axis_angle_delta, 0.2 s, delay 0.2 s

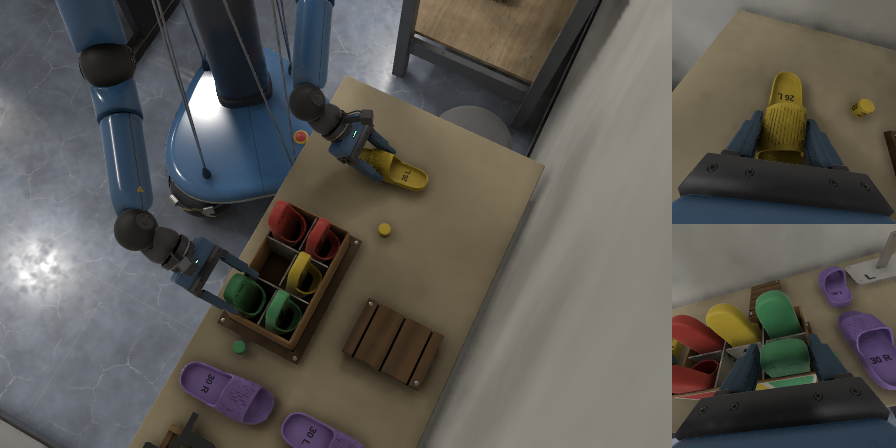R 698 -56 140, 52 67 -52, 77 -64 -6, 67. L 453 281 26, 47 63 -61, 80 -60 0, 58. Base. Camera 1005 60 1367, -31 7 -95, 21 98 0

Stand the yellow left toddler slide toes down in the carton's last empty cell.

right position: -0.1 -0.2 0.3; rotation: -0.59 0.04 -0.80 0.1; gripper: 6.9
left position: 0.0 0.0 0.4; rotation: 0.70 0.69 0.19 0.1; gripper: 5.4
base: 0.0 0.0 0.0
